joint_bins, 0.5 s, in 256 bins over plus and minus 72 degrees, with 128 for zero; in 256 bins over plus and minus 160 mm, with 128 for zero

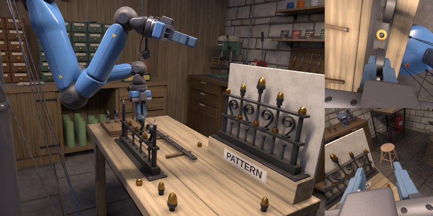R joints 34 9 141 0 -77 0, 491 -496 576, 79 -54 -29, -56 -83 0, 54. L joints -37 24 78 8 -96 -51, 476 -125 228, 0 -17 -99, -100 0 0, 14. Torso joints 831. Base. Camera 28 -1181 573, 45 85 -25, 89 -46 3

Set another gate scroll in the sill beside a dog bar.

128 128 128 128 128 128 146 128 128 124 128 132 127 0 128 128 128 128
